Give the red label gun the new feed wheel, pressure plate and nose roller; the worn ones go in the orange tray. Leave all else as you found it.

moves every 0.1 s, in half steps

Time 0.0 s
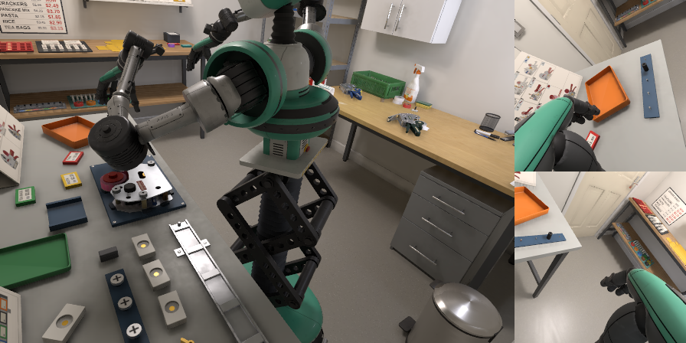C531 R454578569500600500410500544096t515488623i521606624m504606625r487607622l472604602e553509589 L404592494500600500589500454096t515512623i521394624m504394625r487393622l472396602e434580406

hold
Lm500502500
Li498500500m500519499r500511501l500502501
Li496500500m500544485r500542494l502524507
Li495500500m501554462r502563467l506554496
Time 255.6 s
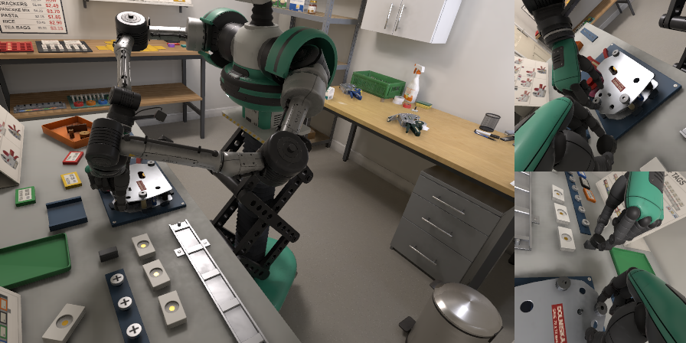C531 R426619424501600500491500400022t515522624i515576626m506543574r490540566l479539560e405542526 L435612396500600499546499411013t514473624i515434625m507455563r489457556l478458551e520576397

R468500513t501504500i501492499r500500499l500500499
R464500482t501509499i501486498m500500497r500500497l500500497
R477500440t501513498i501481497l501500497e523502445
R505498440t501512497i501487497m500500497r500500497l501501497e523504445
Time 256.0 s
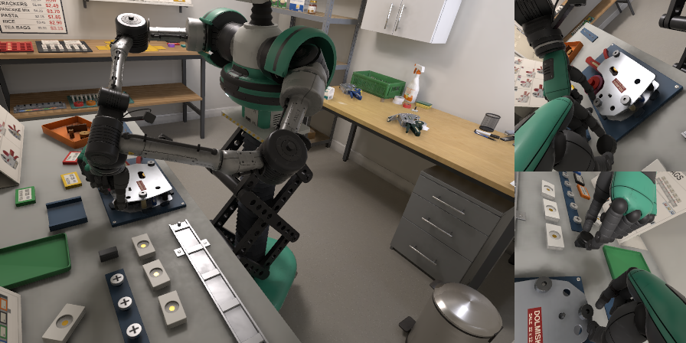C531 R420619418501600500490500400006t515532623i516562623m507543571r490540563l479539557e406542523 L435612396500600499546499411013t514473624i515434625m507455563r489457556l478458551e520576397

R531498472t501509498i501492498m500500497r500500497l501501498e513498472
R546500493t501492502i499508502m500500502r500500502l500500502
R552498492t505487503m500501504r499501504l500499503
R549500524t507486504
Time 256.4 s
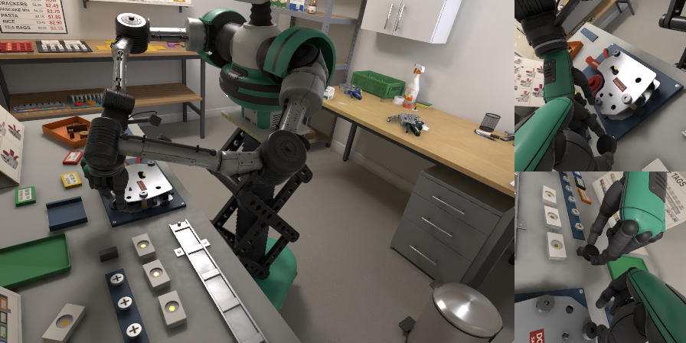C531 R425619415499600500490500400010t499531621i515567625m507544573r490540565l479539558e408542518 L434612396501600499546499411013t514473624i515434625m507455563r489457556l478458551e520576397

R540506567t513488504m500500502r500500502l500500502
R514508565t517491504l500500501
R475504529t510498501
R456500507t503503500e496490512
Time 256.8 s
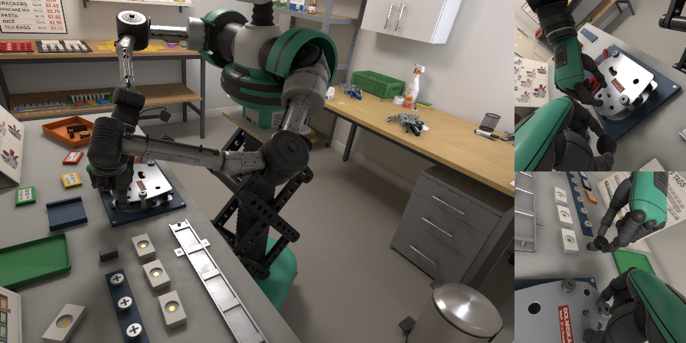C531 R428619424501600499491499400020t517521625i516569625m507543574r490540566l479539559e405541526 L436612396500600499546499411013t514473624i515434625m507455563r489457556l478458551e520576397

R450500508t499505499e496490514
R450500480i499498500
R468502444i499490499
R505500444i499495500
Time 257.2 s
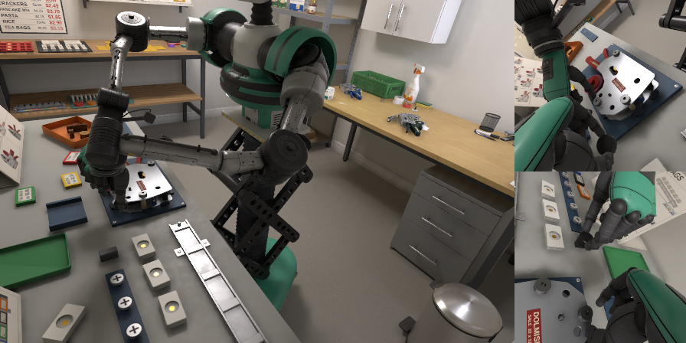C531 R420619417501600500490500400016t515525624i516568625m507543574r490540566l479539559e406541522 L435612396500600499546499411013t514473624i515434625m507455563r489457556l478458551e520576397

R530498474i499499500
R546498493
R550498492
R544498519t509506500
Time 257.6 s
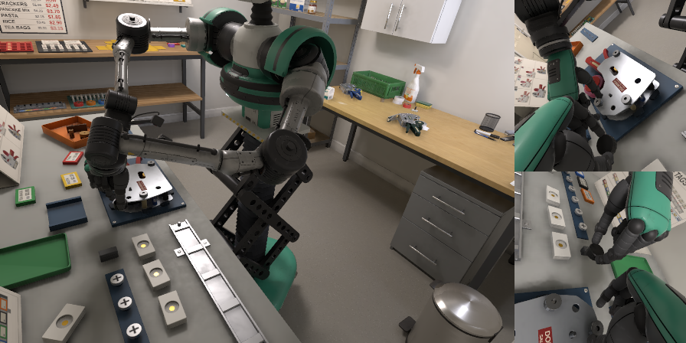C531 R426620416500600500490500400024t508517625i515568625m507543574r490540566l479539559e408542518 L435612396500600499546499411013t514473624i515434625m507455563r489457556l478458551e520576397

R527498559t510511500e481480542
R495500560t503505500e478482549
R471498528t500501500
R458500508t498499500
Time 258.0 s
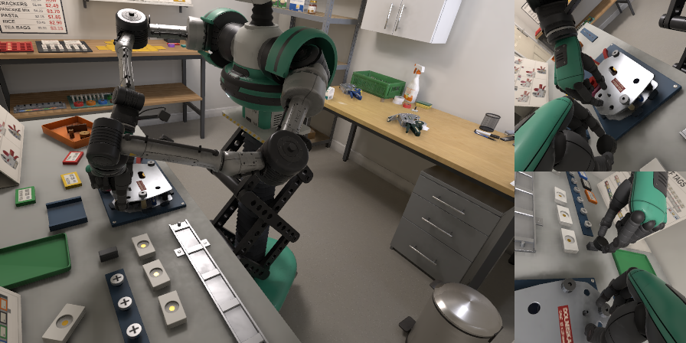C531 R428619424500600499491499400014t517527625i516569626m507543574r490540566l479539559e405540525 L435612396500600499546499411013t514473624i515434625m507455563r489457556l478458551e520576397

R450500508
R450502482
R466502444i499490499
R503498442i500495499
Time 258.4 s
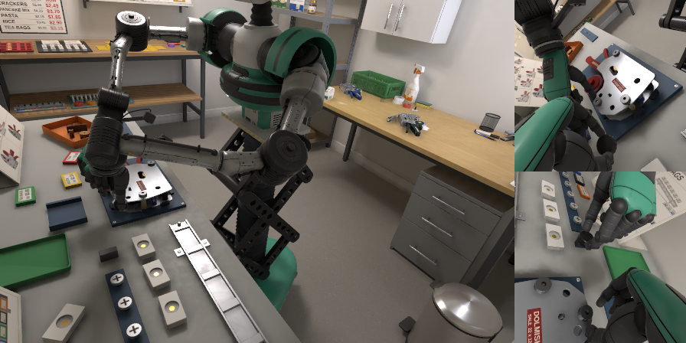C531 R420620418501600500490500400015t515526625i515568626m507543574r490540566l479539559e406541523 L435612396500600499546499411013t514473624i515434625m507455563r489457556l478458551e520576397

R530496474i500499500
R546498491e509490483
R550498490
R530498505t509505500
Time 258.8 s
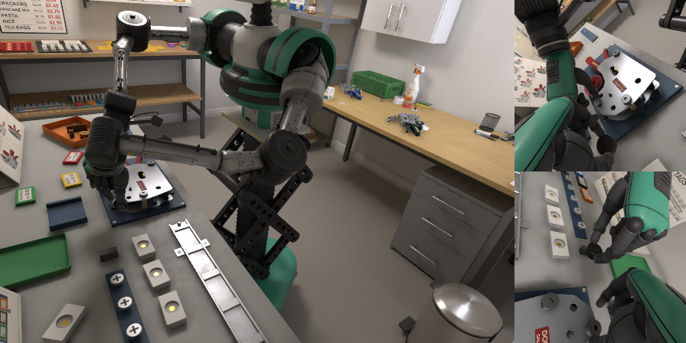C531 R427620416500600500490500400025t505516625i515568626m507543574r490540566l479539559e408541518 L435612396500600499546499411013t514473624i515434625m507455563r489457556l478458551e520576397

R500498528t512510500 Lt503486497
R481498529t510511499
R487500518t503504499
Rt499499500
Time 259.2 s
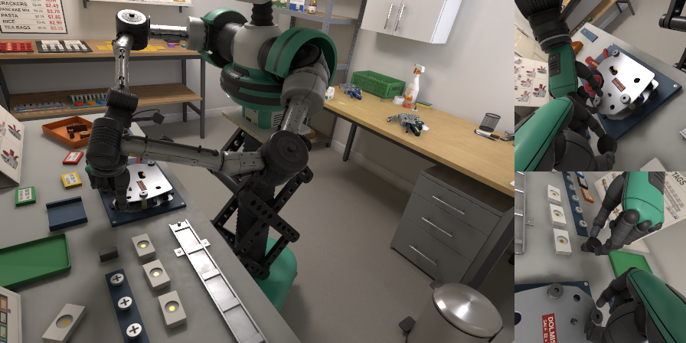C531 R425619420500600500490500400013t518528624i515568626m507543574r490540566l479539559e406540522 L435612396500600499546499411013t516473624i515434625m507455563r489457556l478458551e520576397

hold
Rt497497501i500501500 Lt500486496i502513497
R502494498t498496500i500503500
R500490500t499497500
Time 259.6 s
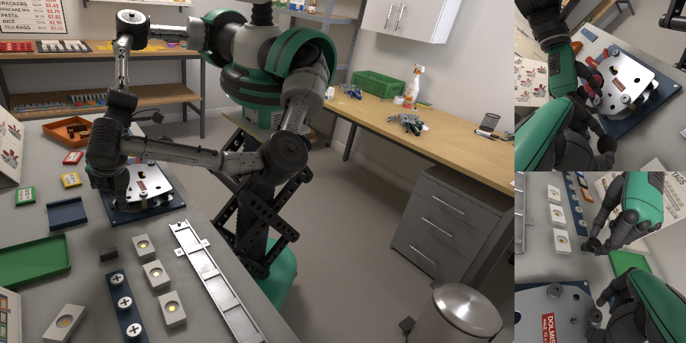C531 R425619420500600500490500400018t515524625i515570626m507543574r490540566l479539559e406540522 L435612396500600499546499411013t515472624i515434626m507455563r489457556l478458551e520576397

R500482500
R500476502
R501462508500502500500
R497448518500506500500
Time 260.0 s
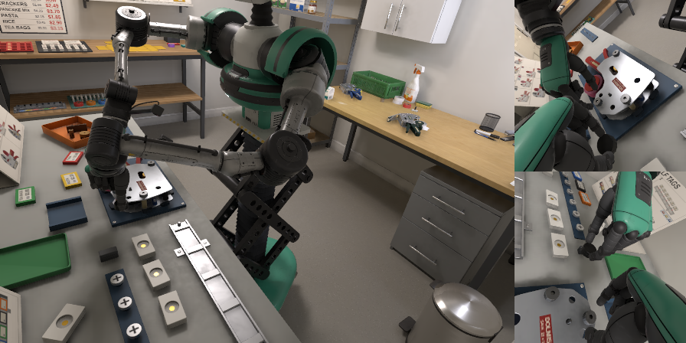C531 R425613421500600500489500401020t515523625i515571626m507543574r490540566l479539559e406538524 L435612396500600499546499411013t515472624i515434626m507455563r489457556l478458551e520576397

R491450547500510500500e486464548
R486466579500512500500e480468576
R482476600500512500500e479476596
R481478606502512498500e484482601 L499498504
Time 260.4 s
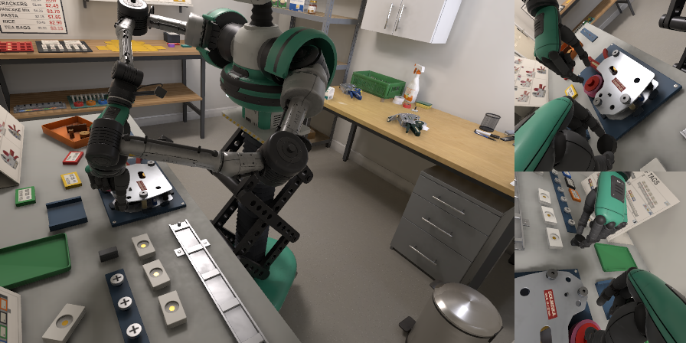C531 R423607434499600499482499402020t515523625i515571626m507543574r490540566l479539559e403532537 L435612396500600499546499411013t515472624i515434626m507455563r489457556l478458551e520577397

R481478606502512498500e490482602 L495496521
R484480605502512498500 L491500545498498500500
R484480605502512498500 L485500572
R482478604502512498500 L480496588498496500500
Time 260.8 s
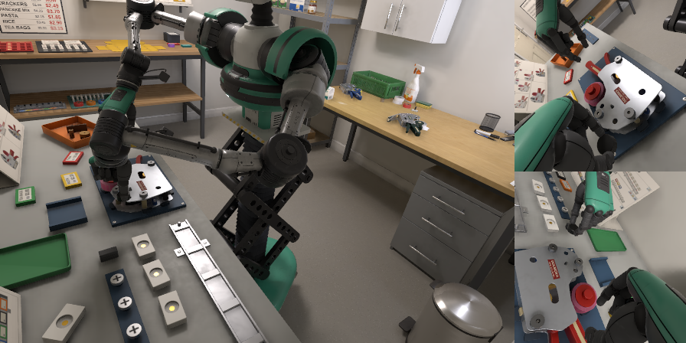C531 R418601458500600499473499404020t515523625i515571626m507543574r490540566l479539559e403530559 L433611406500600499547498412013t515472624i515434626m507455563r489457556l478458551e520578398

R482480602500512498500 L476496600498496500500
R483482598500510498500e532512608 L476498600496496499500
R485484583502508500500e533512588 L484514578
R490486561502506500500e528512565 L490530549498498502500
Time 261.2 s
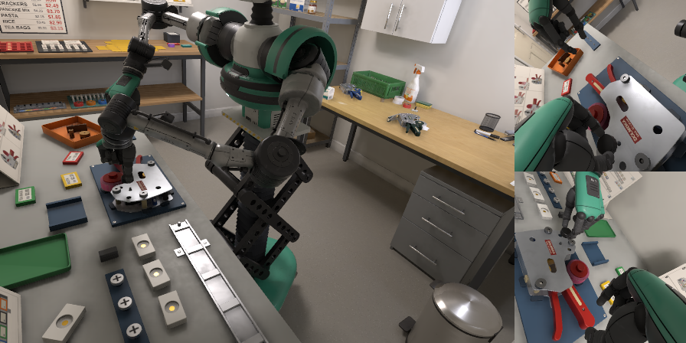C531 R415598475500600499467499406020t515523625i515571626m507543574r490540566l479539559e409532581 L429612423501600496549496413013t515472624i515434626m507455563r489457556l478458551e518581401

R495494534e518508539 L497530522500498500500t500487496i503514496
R498496512 L497512506
R500502502
hold
